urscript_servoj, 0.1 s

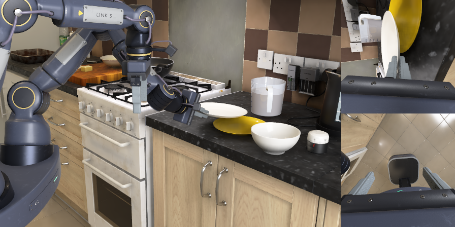R joints -46 38 -8 72 -11 83 41, 443 50 1104, 0 0 -100, 0 -100 0, 110. L joints 7 42 10 99 -119 61 38, 624 354 976, 63 64 -44, -31 -31 -90, 5. Torso joints 513. Camera 595 -955 1398, -7 95 -31, 100 7 0
servoj([-0.7944, 0.6632, -0.1443, 1.2555, -0.1856, 1.4505, 0.7115]) # right
rq_move(0) # right
servoj([0.1304, 0.7246, 0.1660, 1.7349, -2.0747, 1.0620, 0.6570]) # left
rq_move(243) # left
set_torso([0.513])

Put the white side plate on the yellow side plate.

servoj([0.0989, 0.8332, 0.2008, 1.5200, -1.9986, 1.0534, 0.5167]) # left
rq_move(255) # left
